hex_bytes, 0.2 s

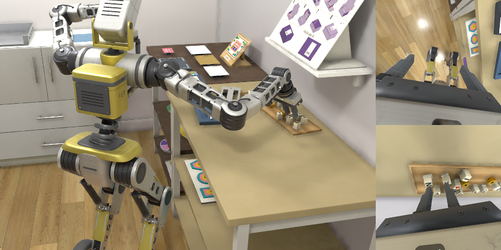R 425 724 1589, 36 88 31, -63 -2 78, 30. L -272 582 1880, 0 100 0, 93 0 -36, 110. Base. Camera 792, 0 44 90, 100 -1 0

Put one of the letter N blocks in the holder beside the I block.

7DB73A82E7FE8188A4BA7800800800800800800000800800800
